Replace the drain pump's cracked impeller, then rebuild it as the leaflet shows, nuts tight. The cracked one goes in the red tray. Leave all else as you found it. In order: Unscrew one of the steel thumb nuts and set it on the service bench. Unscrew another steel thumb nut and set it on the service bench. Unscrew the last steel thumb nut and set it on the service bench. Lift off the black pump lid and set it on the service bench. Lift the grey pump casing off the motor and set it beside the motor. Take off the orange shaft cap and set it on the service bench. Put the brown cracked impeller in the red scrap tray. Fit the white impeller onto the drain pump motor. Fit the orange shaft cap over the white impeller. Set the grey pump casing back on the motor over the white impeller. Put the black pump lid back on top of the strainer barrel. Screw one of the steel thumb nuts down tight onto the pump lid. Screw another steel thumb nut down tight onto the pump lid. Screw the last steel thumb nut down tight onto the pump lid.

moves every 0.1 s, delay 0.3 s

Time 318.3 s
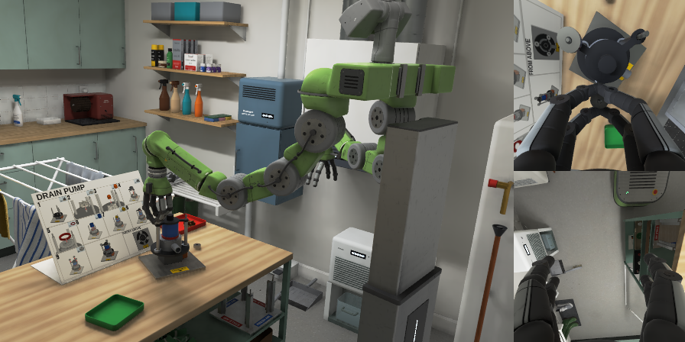C516 R577645724500600500430500428126t518426647i518574647m482574647r482426647e601600653 L423652611500600500568500427000t520501645i518495646m482499645r482505646e488614578

L502499499500555500500
L502499499500555500500
L502499499500555500500
L502499499500555500500
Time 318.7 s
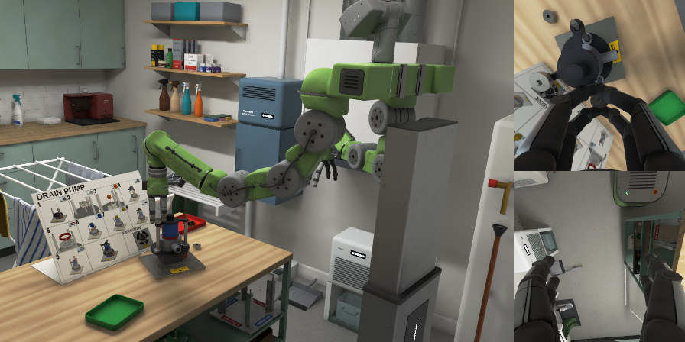C516 R577645724500600500430500428126t518426647i518574647m482574647r482426647e601600653 L423652611500600500493500400000t520501645i518495646m482499645r482505647e489611578

L501499499500556500500
L501499499500556500500
L501499499500555500500
L501499499500555500500r500482491
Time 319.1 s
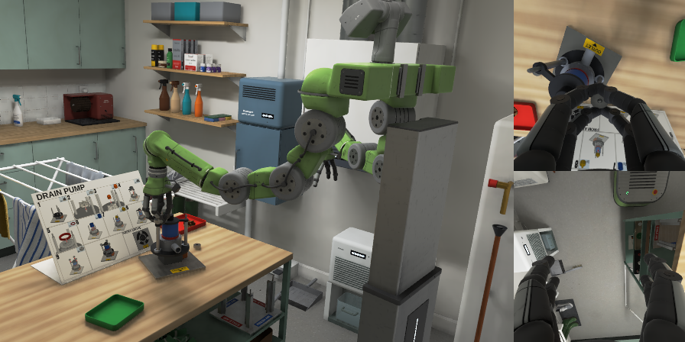C516 R577645724500600500430500428126t518426647i518574647m482574647r482426647e601600653 L423652611500600500422500438000t520501645i518495646m482499645r482506647e490609577

L501499499500555500500
L501499499500555500500
L501499499500555500500
L501499499500555500500
